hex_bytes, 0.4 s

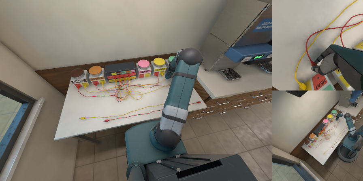R 370 695 669, 62 60 51, -64 76 -11, 1, tips 16 35 124, 16 58 126, 7 45 63. Base. Head -12 55. Camera 733, 0 82 57, 100 0 0

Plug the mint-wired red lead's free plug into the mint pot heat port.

7DC81A81F80A7D37B8FFF7EE7748477DA88E84F800800800800800800800800
